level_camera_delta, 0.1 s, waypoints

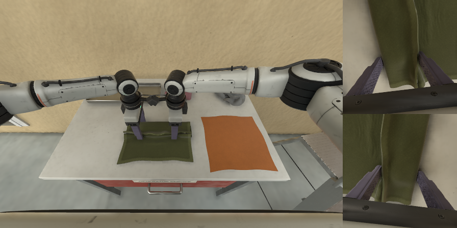R 13 515 322, -1 100 0, 0 0 100, 82. L -137 515 320, 0 100 0, 0 0 -100, 82. Base. Head 0 52. Camera 1332, 0 79 62, 100 0 0

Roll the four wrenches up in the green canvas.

R500500500499500500496 L500500500500500500496 E500501
